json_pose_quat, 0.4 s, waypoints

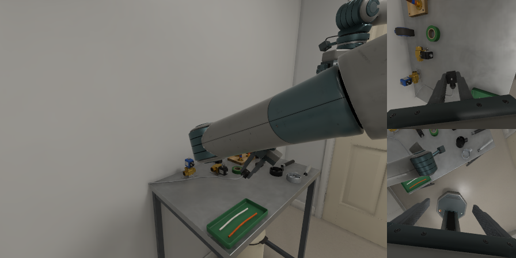R 438 66 1248, 0 0 -100, 0 -100 0, 128. L 639 269 944, 33 36 -87, -59 -65 -49, 27. Camera -71 541 1326, 97 -5 -24, -6 -100 -2
{"right": {"position": [0.438, 0.066, 1.248], "rotation": [0.001, 1.000, -0.001, -0.001], "gripper": 0.128}, "left": {"position": [0.639, 0.269, 0.944], "rotation": [0.235, -0.902, 0.349, -0.094], "gripper": 0.027}}

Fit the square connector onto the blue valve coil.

{"left": {"position": [0.693, 0.365, 0.961], "rotation": [0.444, -0.796, 0.357, -0.207], "gripper": 0.000}}
